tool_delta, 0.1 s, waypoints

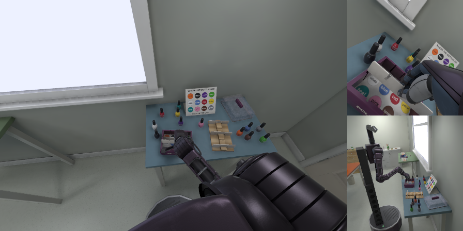R 16 636 314, -5 99 10, 0 -10 100, 0, tips 12 33 104, 19 44 105, 4 44 105, -8 36 47, -18 35 43. Base. Camera 718, 0 80 60, 100 0 0

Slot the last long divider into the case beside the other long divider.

R500499508500500501500t501516493i499493497m500492496r500500500l500499501 B500500500
